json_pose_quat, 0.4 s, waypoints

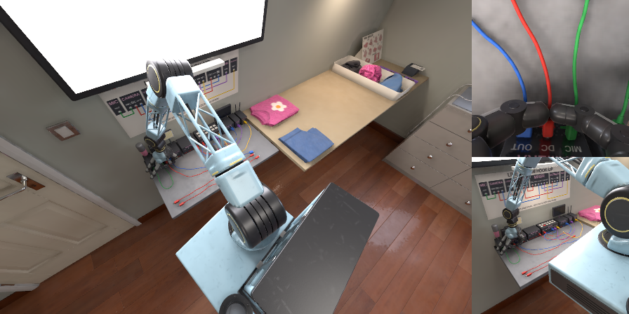R 752 12 29, 5 4 -100, 13 99 4, 0, tips 0 -14 157, 30 121 160, 0 9 160, -30 124 157. Base. Camera -12 151 994, 41 -42 -81, -72 -69 0
{"arm": {"position": [0.752, 0.012, 0.029], "rotation": [0.022, 0.065, 0.997, 0.021], "gripper": 0.000, "thumb": [0.000, -0.014, 0.157], "index": [0.030, 0.121, 0.160], "middle": [0.000, 0.009, 0.160], "ring": [-0.030, 0.124, 0.157]}, "base": [0.000, 0.000, 0.000]}

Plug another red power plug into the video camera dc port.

{"arm": {"position": [0.765, 0.011, 0.028], "rotation": [0.023, 0.057, 0.998, 0.027], "thumb": [0.000, -0.011, 0.156], "middle": [0.000, 0.004, 0.158], "ring": [-0.030, 0.125, 0.158]}}
